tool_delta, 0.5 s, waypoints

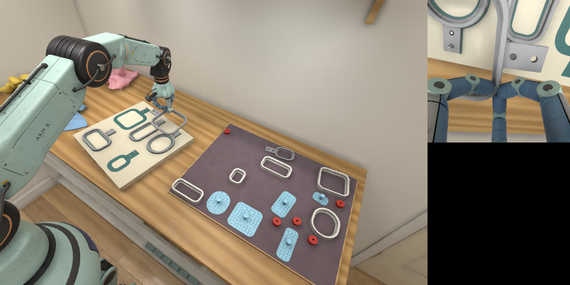R -190 629 798, 1 100 1, -50 0 87, 3, tips 0 -15 132, 5 4 132, -6 5 132. Base. Camera 1551, 3 72 69, 100 -4 0

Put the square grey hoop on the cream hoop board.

R539543500502507595505t500517487i484484481m519484478 B500500500
